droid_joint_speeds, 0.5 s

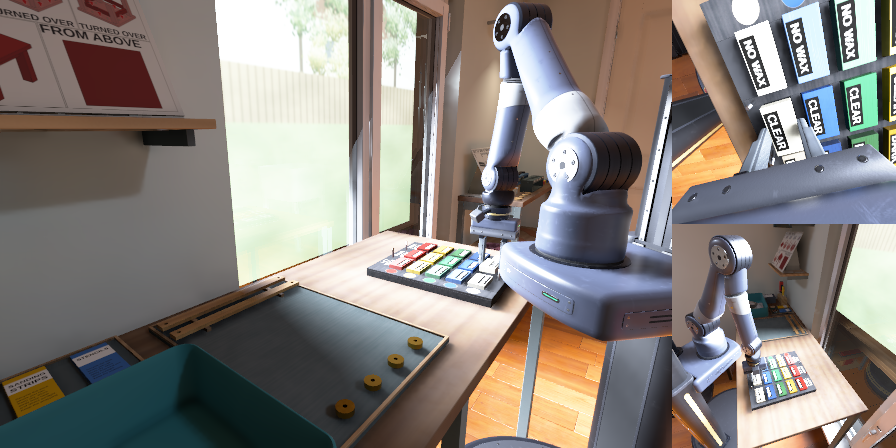R joints 86 44 126 1 10 -133, 76 -257 56, 0 0 -100, 71 -71 0, 39. Torso joints 578. Base. Camera 603 597 395, -12 -96 -24, -99 13 -1

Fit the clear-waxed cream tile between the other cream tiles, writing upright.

[0.00, 0.02, 0.00, 0.00, -0.02, 0.00, 0.73, 0.000, 0.000, 0.000, 0.000]
